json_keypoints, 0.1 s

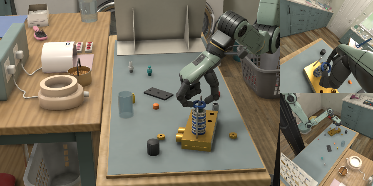R 522 292 141, -5 6 -100, 100 -8 -5, 21, tips 22 28 129, 23 83 131, 8 54 76, -14 52 68. Base. Camera 1059 1447 808, -26 -86 -44, -95 31 -3
{"arm": {"points": [527.8, 284.7, 260.3, 501.6, 293.7, 141.7, 542.8, 290.3, 139.6], "thumb": [21.7, 28.1, 129.3], "index": [22.6, 82.8, 130.7], "middle": [8.2, 54.3, 76.0], "ring": [-13.5, 52.1, 67.7]}, "base": [0.0, 0.0, 0.000]}

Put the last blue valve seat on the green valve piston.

{"arm": {"points": [527.7, 284.8, 249.2, 509.3, 293.2, 130.2, 535.3, 291.1, 128.9], "thumb": [21.8, 34.8, 126.5], "index": [23.7, 75.8, 128.3], "middle": [8.2, 54.3, 75.9], "ring": [-13.5, 52.1, 67.6]}, "base": [-0.1, 0.0, 0.000]}
